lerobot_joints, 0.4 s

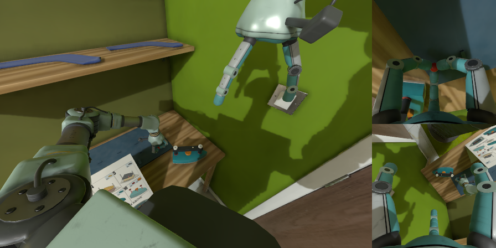R joints 160 -2 -132 84 -43 97 109, 383 25 586, 0 0 -100, 0 100 0, 142, tips 0 -82 147, 71 41 147, -71 41 147. L joints 65 58 -98 89 95 -72 -56, 453 398 32, 1 0 -100, 38 93 0, 11, tips 0 14 132, 12 -6 132, -11 -6 132. Torso joints 434. Base. Camera 100 37 718, 65 30 -70, 42 -91 0
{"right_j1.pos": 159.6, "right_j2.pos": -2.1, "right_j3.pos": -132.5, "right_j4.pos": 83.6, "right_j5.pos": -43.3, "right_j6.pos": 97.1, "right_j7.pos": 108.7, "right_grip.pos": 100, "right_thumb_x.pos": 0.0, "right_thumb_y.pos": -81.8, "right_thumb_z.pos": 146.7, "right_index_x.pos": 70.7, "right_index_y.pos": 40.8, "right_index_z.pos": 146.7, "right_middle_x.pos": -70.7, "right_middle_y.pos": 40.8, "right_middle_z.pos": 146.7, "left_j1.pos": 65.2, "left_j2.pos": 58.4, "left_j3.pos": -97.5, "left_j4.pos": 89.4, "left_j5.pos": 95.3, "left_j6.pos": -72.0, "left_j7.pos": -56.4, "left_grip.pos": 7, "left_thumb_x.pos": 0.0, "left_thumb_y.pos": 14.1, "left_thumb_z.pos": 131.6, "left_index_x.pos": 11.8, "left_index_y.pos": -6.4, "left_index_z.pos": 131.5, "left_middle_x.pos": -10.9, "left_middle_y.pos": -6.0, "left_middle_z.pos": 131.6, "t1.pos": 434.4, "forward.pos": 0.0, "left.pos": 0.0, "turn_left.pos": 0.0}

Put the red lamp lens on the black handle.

{"right_j1.pos": 159.6, "right_j2.pos": -2.1, "right_j3.pos": -132.5, "right_j4.pos": 83.6, "right_j5.pos": -43.3, "right_j6.pos": 97.1, "right_j7.pos": 108.7, "right_grip.pos": 100, "right_thumb_x.pos": 0.0, "right_thumb_y.pos": -81.8, "right_thumb_z.pos": 146.7, "right_index_x.pos": 70.7, "right_index_y.pos": 40.8, "right_index_z.pos": 146.8, "right_middle_x.pos": -70.7, "right_middle_y.pos": 40.8, "right_middle_z.pos": 146.8, "left_j1.pos": 67.0, "left_j2.pos": 59.4, "left_j3.pos": -97.3, "left_j4.pos": 91.4, "left_j5.pos": 96.9, "left_j6.pos": -74.5, "left_j7.pos": -55.1, "left_grip.pos": 0, "left_thumb_x.pos": 0.0, "left_thumb_y.pos": 11.5, "left_thumb_z.pos": 129.8, "left_index_x.pos": 7.4, "left_index_y.pos": -4.1, "left_index_z.pos": 128.8, "left_middle_x.pos": -6.9, "left_middle_y.pos": -3.7, "left_middle_z.pos": 128.9, "t1.pos": 434.4, "forward.pos": 0.0, "left.pos": 0.0, "turn_left.pos": 0.0}
